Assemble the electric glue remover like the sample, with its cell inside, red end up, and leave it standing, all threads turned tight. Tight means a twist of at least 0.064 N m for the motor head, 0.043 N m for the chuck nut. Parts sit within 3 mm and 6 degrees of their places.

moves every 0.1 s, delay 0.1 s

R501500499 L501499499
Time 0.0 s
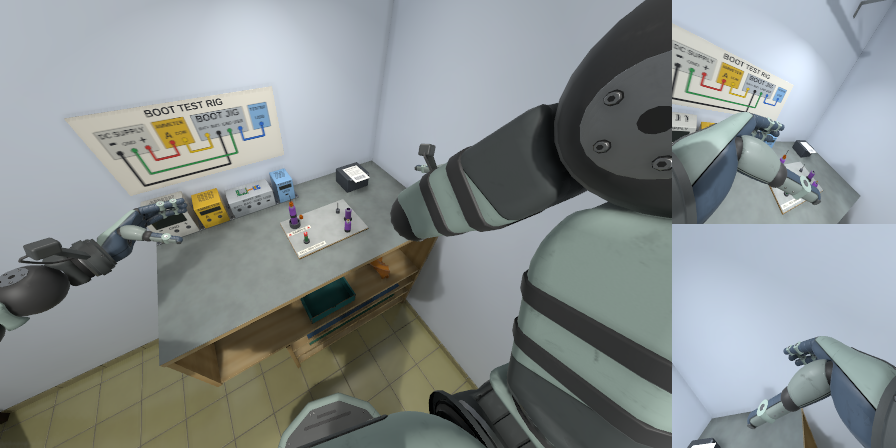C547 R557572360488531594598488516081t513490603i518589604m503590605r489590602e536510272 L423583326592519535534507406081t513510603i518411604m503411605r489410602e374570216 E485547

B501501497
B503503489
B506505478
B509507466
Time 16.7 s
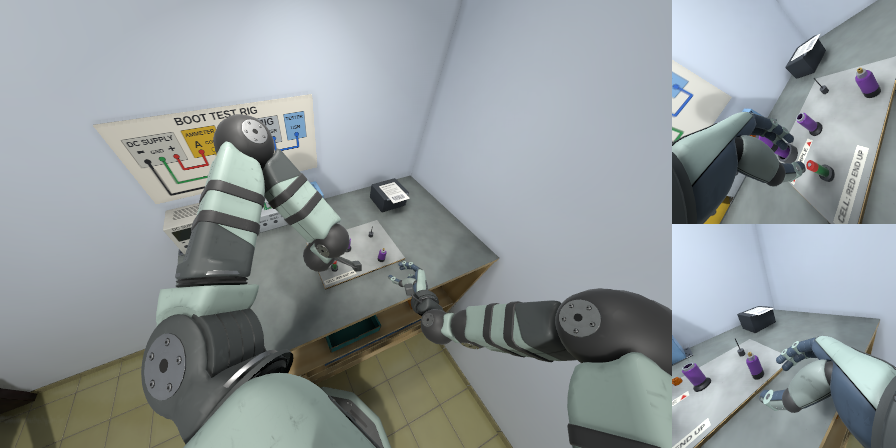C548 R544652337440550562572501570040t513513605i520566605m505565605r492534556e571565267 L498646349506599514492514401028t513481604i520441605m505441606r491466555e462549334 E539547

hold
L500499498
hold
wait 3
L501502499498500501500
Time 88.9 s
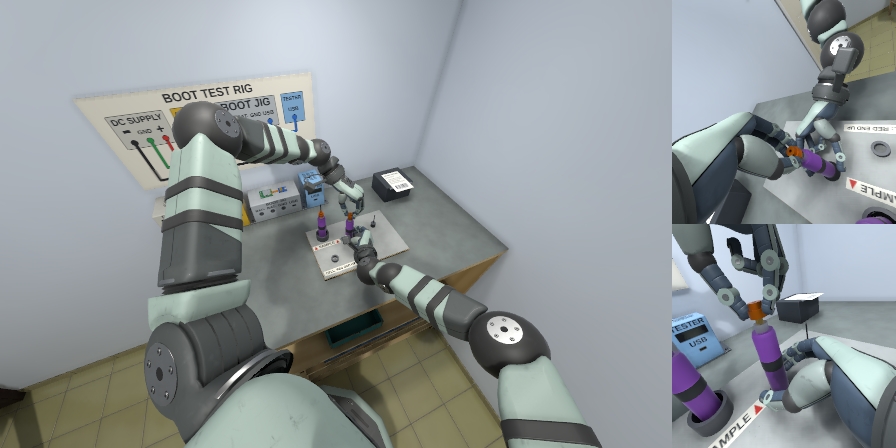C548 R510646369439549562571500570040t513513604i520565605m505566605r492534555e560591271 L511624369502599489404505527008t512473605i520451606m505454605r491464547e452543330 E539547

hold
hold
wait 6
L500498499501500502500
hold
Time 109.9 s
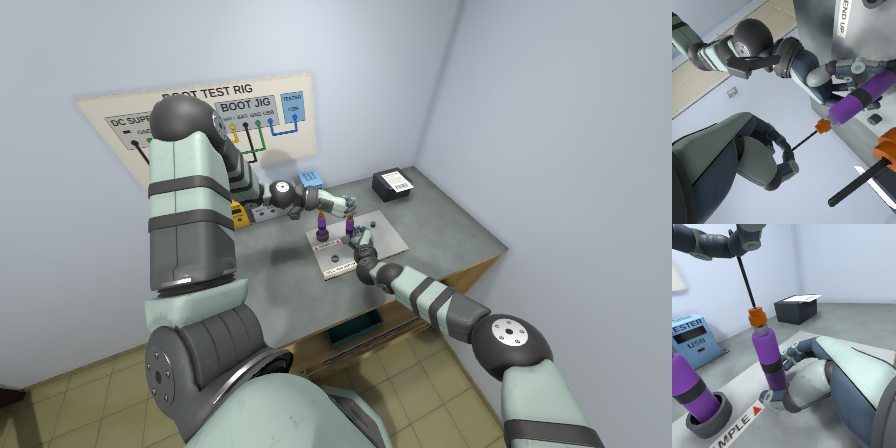C548 R511645368440550563572500569040t513513604i520565605m505566605r492534555e561593270 L511613369568532566431498572000t515468591i516457592m505462555r491465549e447540328 E539547

hold
hold
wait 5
L500500498501500501500
hold
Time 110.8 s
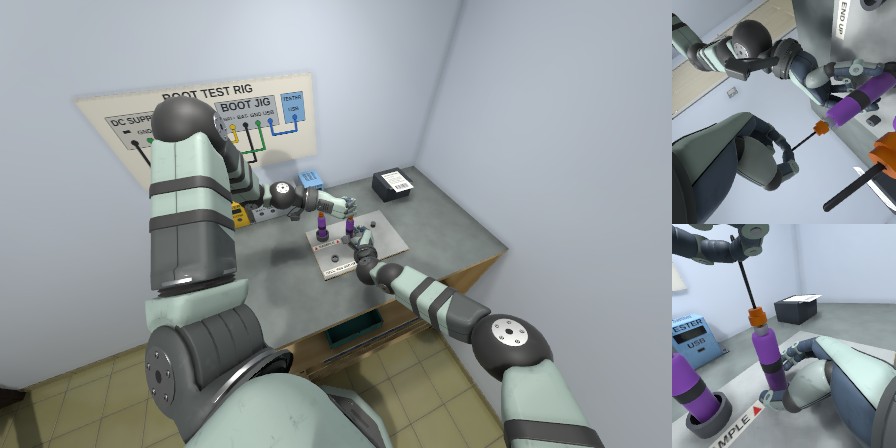C548 R511645368440550563572500569040t513513604i520565605m505566605r492534555e561593270 L511613369568532566431498572000t515468591i516457592m505462555r491465549e448541328 E539547

L501502498
L501504499
L500506499
L500506499
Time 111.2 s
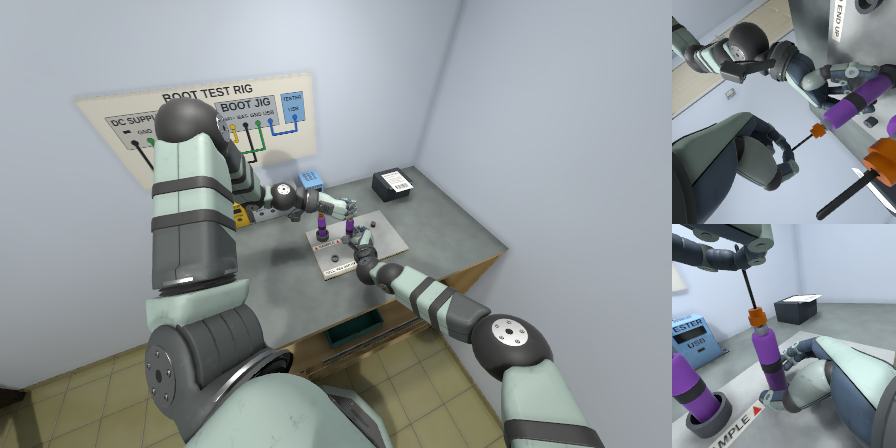C548 R511645368440550563572500569040t513513604i520565605m505566605r492534555e561593270 L512615369568532566431497572000t515468591i516457592m505462555r491465549e448541329 E539547

L500505498
L500504498
L500503498
L500502498t500498499i501504497
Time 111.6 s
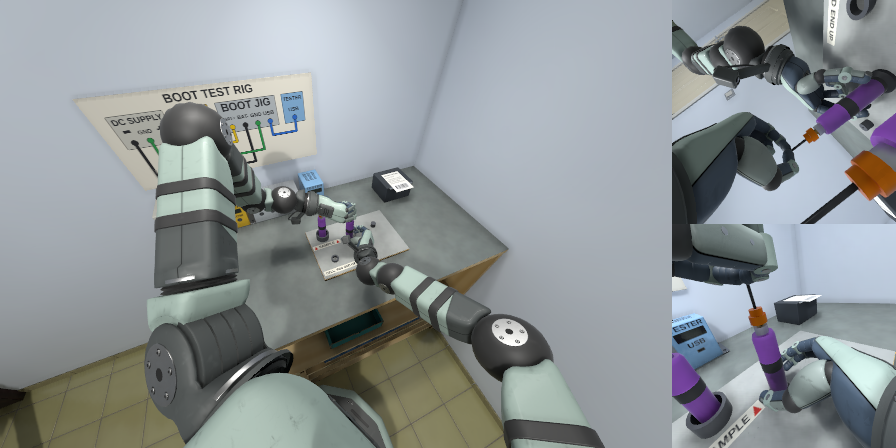C548 R511645368440550563572500569040t513513604i520565605m505566605r492534555e561593270 L512617369568532566431497572000t515468591i516457592m505462555r491465549e448543330 E539547

L500501499501500501500t500499500i500501499
Lt500501500i500499500
hold
L500499498499500500500t500502500i500499500
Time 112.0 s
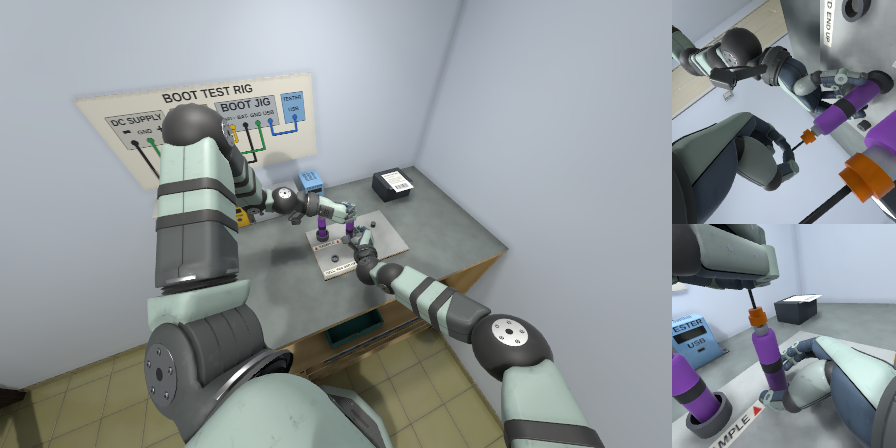C548 R511645368440550563572500569040t513513604i520565605m505566605r492534555e561592270 L512618369567532566431496572000t514468591i516457592m505462555r491465549e448544330 E539547

Lt500503500i499495500m500500502r500501502
Lt500506500i499492500m500501503r500501504
Lt500509501i499490500m500500503r500501505
Lt500506501r500500504
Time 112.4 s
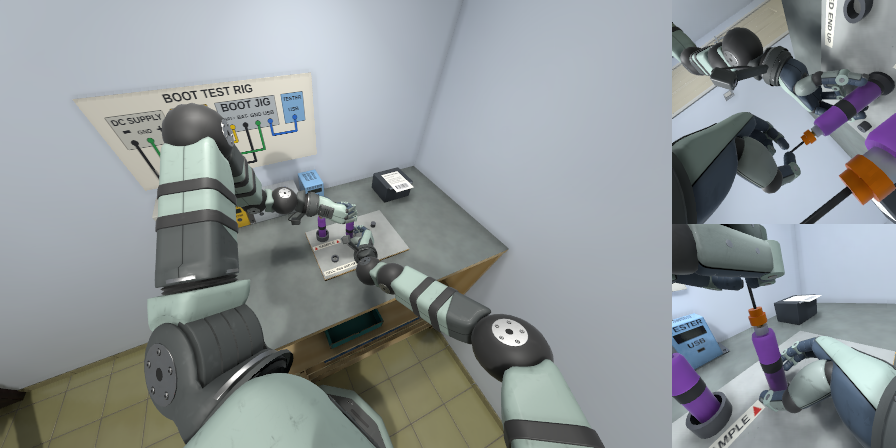C548 R511645368440550563572500569040t513513604i520565605m505566605r492534555e561592270 L512618369567533566431497572003t514472591i515451592m505463557r492466551e448544330 E539547

Lt500503500m500500502r500500503
L499499498t500499499m500501504
L496497495t500499499
L493495491e489497496
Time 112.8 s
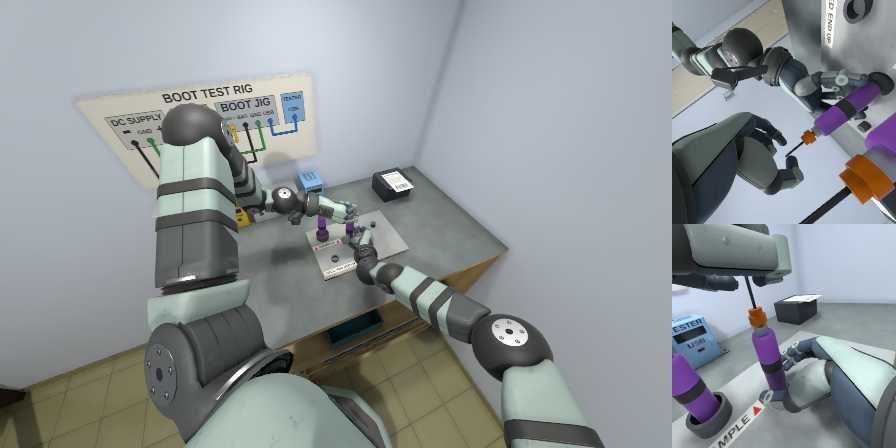C548 R511645368440550563572500569040t513513604i520565605m505566605r492534555e561593270 L511618369567533566431497572009t514476591i515446592m505463560r491466555e448544330 E539547

L491494489m500500501e485496494
L491495489e486497494
L494496492
hold
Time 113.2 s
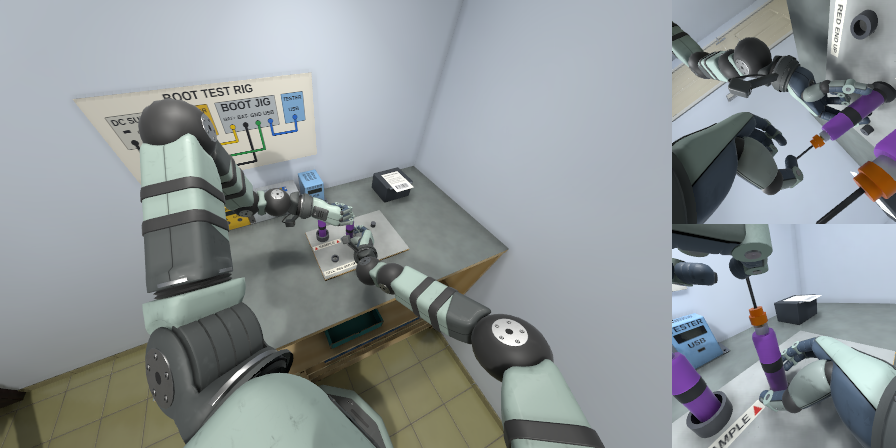C548 R511645368440550563572500569040t513513604i520565605m505566605r492534555e561592270 L508616365568533566431497572009t514476591i515445592m505464562r491466555e444542328 E539547

hold
hold
hold
Lt500502503i499496504m500500504
Lt500511511i500485512m499498518
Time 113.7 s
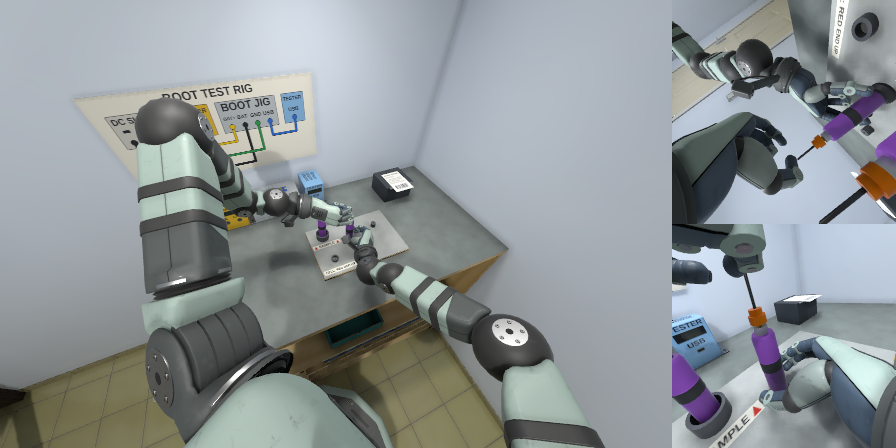C548 R511645368440550563572500569040t513513604i520565605m505566605r492534555e561592270 L508616365567533566431497572009t514476591i515445592m505464562r491466555e443541327 E539547

Lt501522514i502474513m499481536
Lt500529510i504472508m500453538
Lt499524503i505481501m501454525
Lt498514499i504491499m501468509
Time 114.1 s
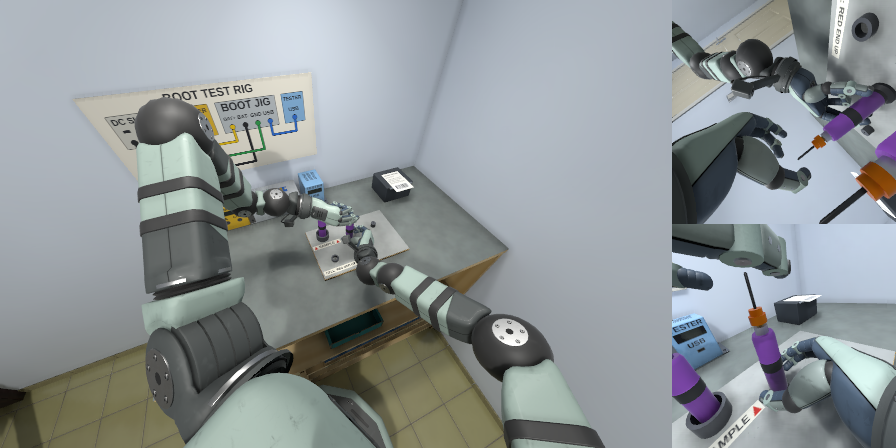C548 R511645368440550563572500569040t513513604i520565605m505566605r492534555e561592270 L508616365567533566431497572049t515496605i516420606m504448597r491466555e443541327 E539547

Lt498506498m501483500
hold
Lt499499500i500503501m500501499
L501499499499500501500t500495501i500507501m500508500
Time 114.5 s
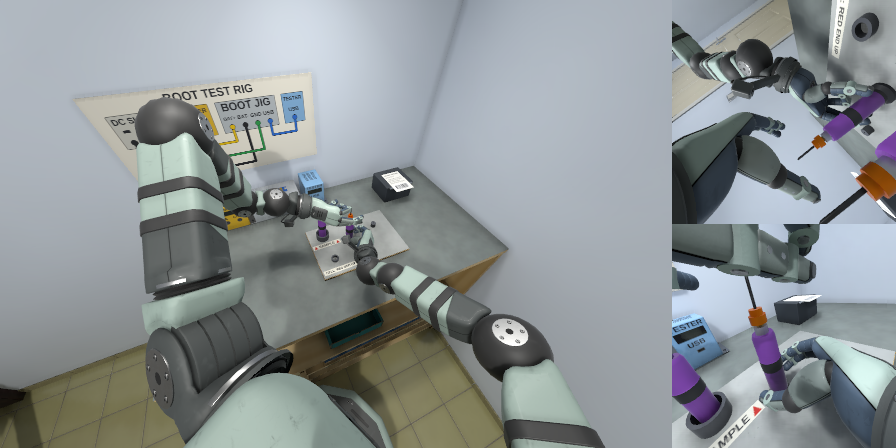C548 R511645368440550563572500569040t513513604i520565605m505566605r492534555e561592270 L508616365567533566431497572081t513510603i520411604m505412606r491466555e443541327 E539547

L501498499497499503500t500491501i500510501m500512500
L501497500493498506500t500489501i500511500m500512500
L502496500490498508500t500488501i500510500m500511500
L502496500487497510500t500489500i500510500m500511500
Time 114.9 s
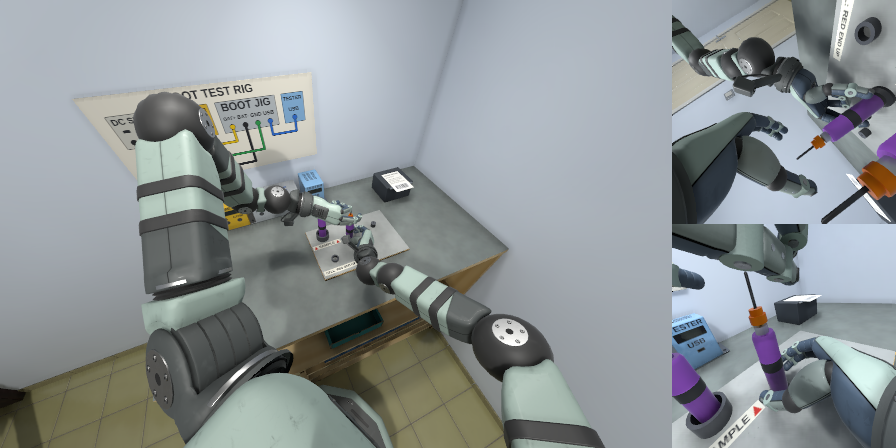C548 R511645368440550563572500569040t513513604i520565605m505566605r492534555e561592270 L508616365565539565430498571067t513502604i520422606m505423605r491466555e445538326 E539547

L503496501485497511500t500488500i500511500m500511500
L503496501485497512500t500490500i500510500m500511500
L503496501486497512500t500490500i500510500m500505500
L503496502485497512500t500492500i500505500m500505500
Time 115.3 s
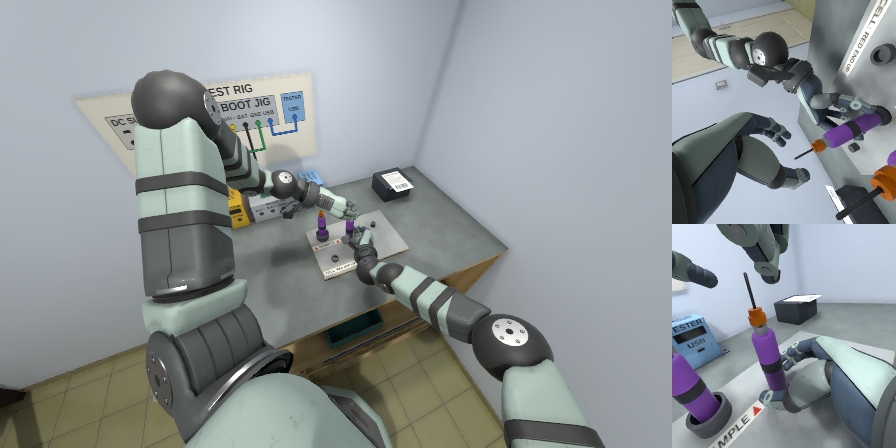C548 R511645368440550563572500569040t513513604i520565605m505566605r492534555e561592270 L508615366554561557427501569040t513489605i520435606m505436605r491466555e451531322 E539547

L503496502485497512500t500497500i500504500m500502500
L503496501485496512500m500501500
L503496501485496512500t500496499i500504499m500503499
L503496501485497512500t500498500i500501500m500501500
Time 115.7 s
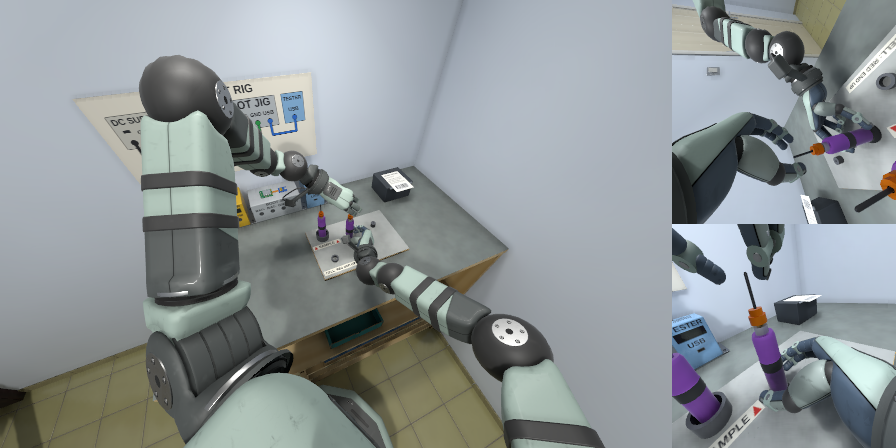C548 R511645368440550563572500569040t513513604i520565605m505566605r492534555e561592270 L509615367539581544424502565029t513482605i520441606m505441605r491466555e457528320 E539547

L503496502485497512500
L503495503485497512500m500499500
L503493503485497512500i500499500
L503494503485497512500
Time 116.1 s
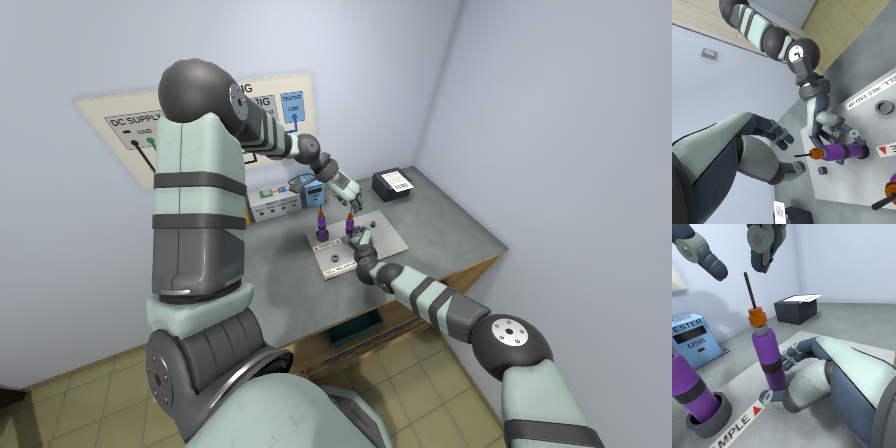C548 R511645368440550563572500569040t513513604i520565605m505566605r492534555e561592270 L510614367522594525420502561026t513480605i520442606m505442605r491466555e461530322 E539547

L503496502486496512500
L502501501487497510500
L502506500489497509500
L501511499494498505500
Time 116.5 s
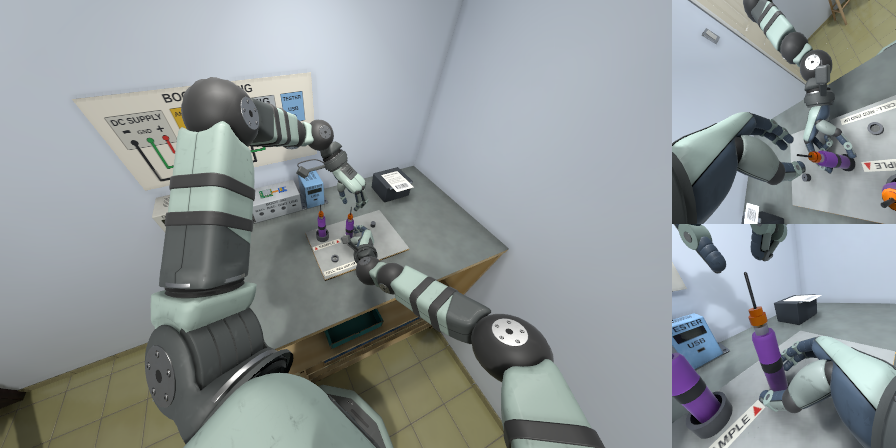C548 R511645368440550563572500569040t513513604i520565605m505566605r492534555e561592270 L510613368504600505417501556027t513481605i520441606m505441605r491466555e461536327 E539547

L501512498
L500508498
hold
hold
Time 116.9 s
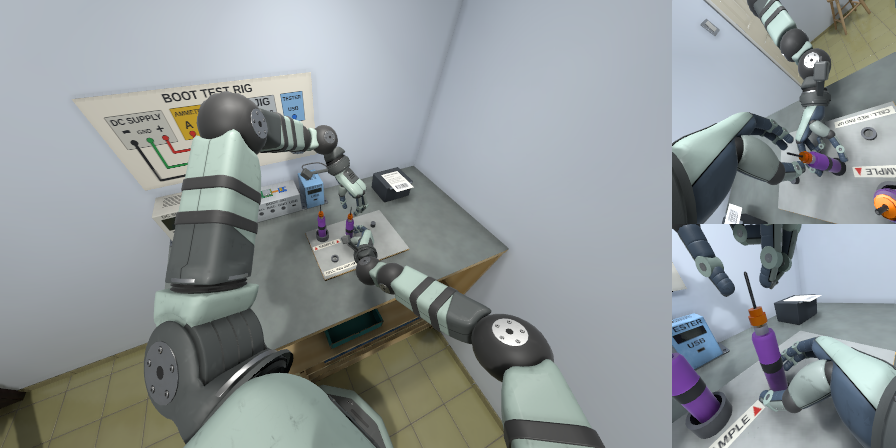C548 R511645368440550563572500569040t513513604i520565605m505566605r492534555e561592270 L510617368499600499417500555027t513481605i520441606m505441605r491466555e463540329 E539547

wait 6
L500499497
hold
hold
hold
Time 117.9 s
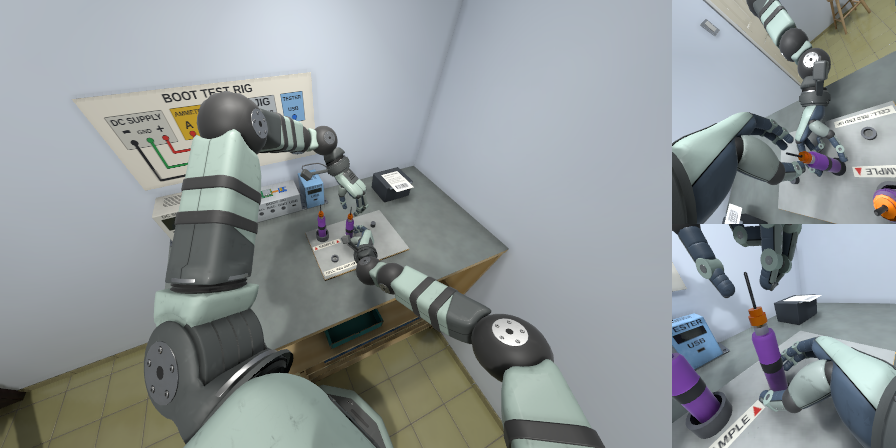C548 R511645368440550563572500569040t513513604i520565605m505566605r492534555e561592270 L510617368500600500417500555027t513481605i520441606m505441605r491466555e463540329 E539547

R500499498500500501500t500504500i500497500m500497500
R500498498500500502500t500505500i500495500m500496500
Rt500505500m500496500
Rt500505500i500495500m500496500
Rt500504500i500495500m500496501
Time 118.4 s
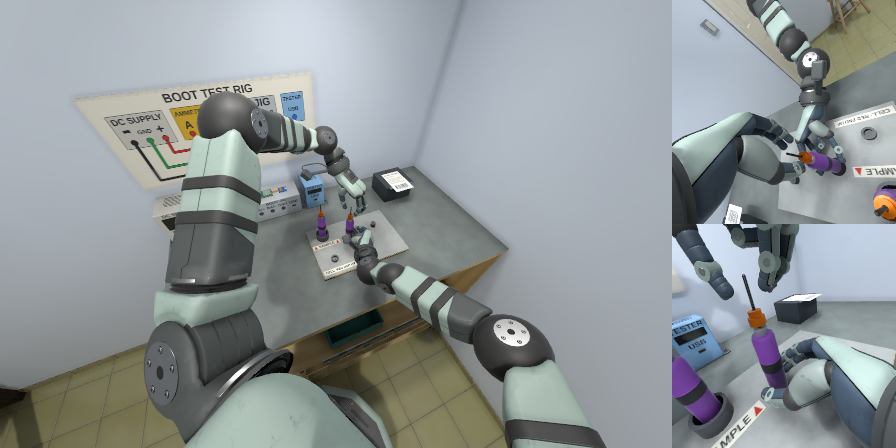C548 R511645368439549563572501569032t513517605i520561605m505562605r492534555e562592270 L510617368500600500417500555027t513481605i520441606m505441605r491466555e463540329 E539547

Rt500504500m500496501
Rt500504500i500495500m500496500
Rt500505500i500495500m500494500
Rt500505500i500495500m500494500
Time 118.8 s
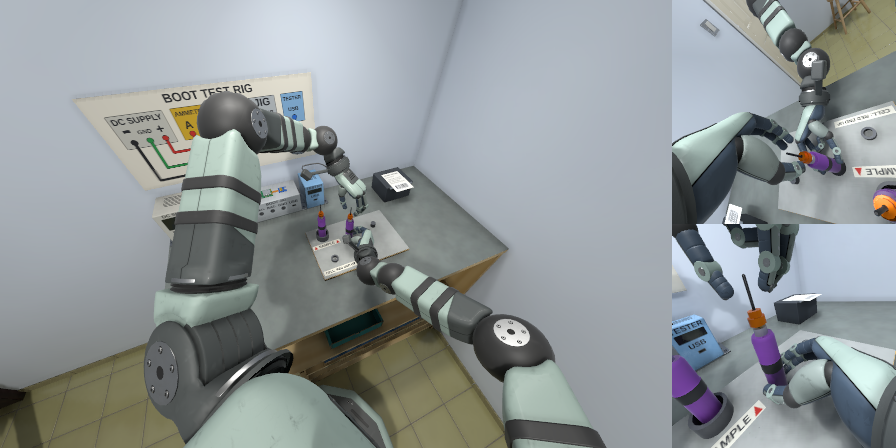C548 R511645368439549563572501569022t513521605i520556605m505557605r492534555e562592270 L510617368500600500417500555027t513481605i520441606m505441605r491466555e463540329 E539547

Rt499500500i500501500m500495500
Rt501511497i499495498m500496498
Rt502523492i498489496m500491495r500500498
Rt503532486i498484494m499487493
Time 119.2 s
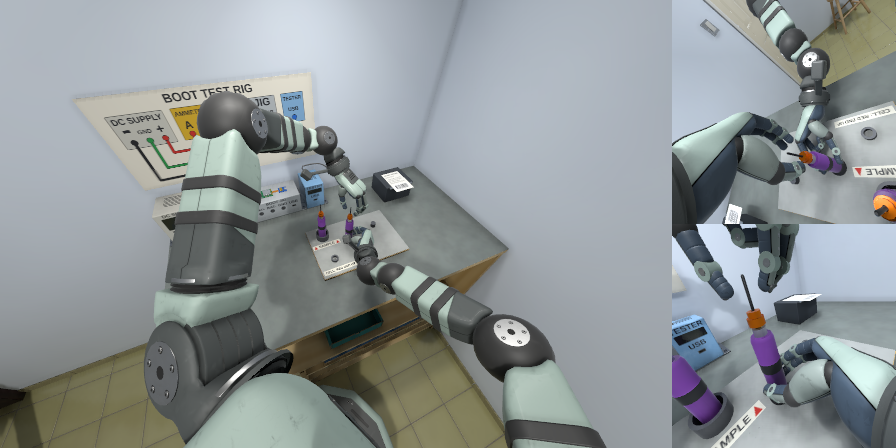C548 R511645368439549563572501569019t513522605i520554605m505554606r492534555e562592270 L510617368500600500417500555027t513481605i520441606m505441605r491466555e463540329 E539547

R501500498t503530487r500500497 L500501498
Rm499486494 L500504498
R501501498i497485495r500500498 L500509498500501500500t500496500i500504500m500503501
Rr500500498 L500514499t500495499i500503499m500501500
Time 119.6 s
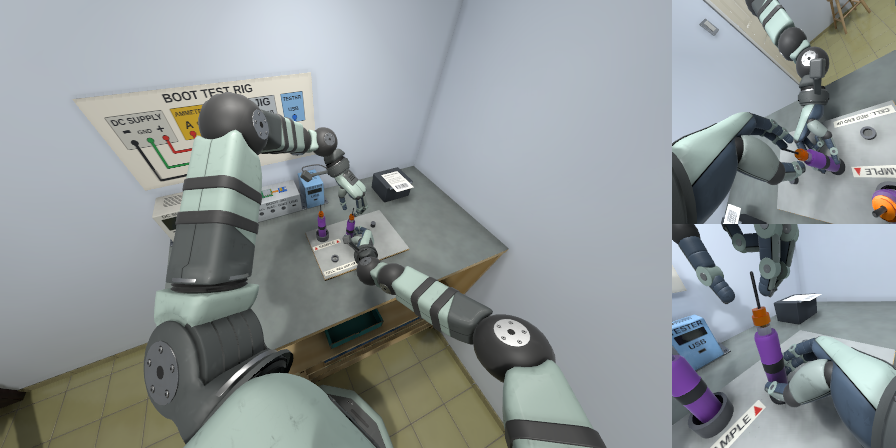C548 R511645368439549563572501569016t513525604i521553605m504554605r492534552e562593270 L510619368500600500417500555027t513480605i520441606m505441605r491466555e463540329 E539547

R500501499 L500515499t501491498i500505499m500503499r500500499
Rr500500498 L500511499t500499500i500501500m500501500r500500501
L500506498500488501500t500497500i500502500m500503500r500500499
Rr500501498 L501502498500467501500t499503501i500499501m500500501r500500501
